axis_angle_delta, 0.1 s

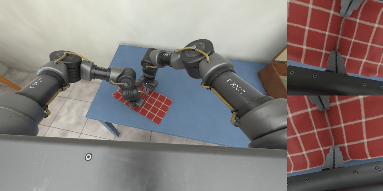R 538 3 15, -13 8 -99, 49 87 0, 2. L 442 58 15, 18 -10 -98, -48 -88 0, 2. Base. Head 3 60. Camera 115 3 696, 50 3 -87, 5 -100 0

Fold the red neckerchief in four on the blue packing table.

right position: 0.0 -0.1 0.6; rotation: -0.03 0.71 0.70 0.7; gripper: 0.0
left position: 0.1 0.0 0.6; rotation: 1.00 0.05 -0.02 0.5; gripper: 0.1
base: 0.0 0.0 0.0
